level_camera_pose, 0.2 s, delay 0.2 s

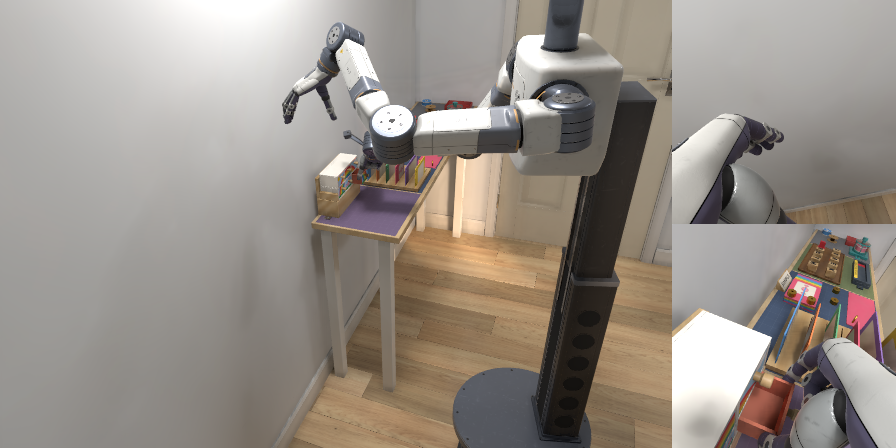R 39 909 1826, -35 93 15, 41 0 91, 32, tips 15 14 124, 15 79 125, 7 45 63, -10 42 56, -22 41 51. L -100 497 1352, 0 100 0, 99 0 -14, 96, tips 15 12 123, 21 -106 124, 4 -106 125, -13 -107 122, -28 -104 102. Camera 1020, -4 53 85, 100 7 0
R510727707465593515541500591032t500500500i500500500m500500500r500500500l500500500 L475624588500600500599500486096t500500500i500500500m500500500r500500500l500500500

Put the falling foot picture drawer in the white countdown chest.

R507727708465593515541500591017t501518497i502482497r500499501
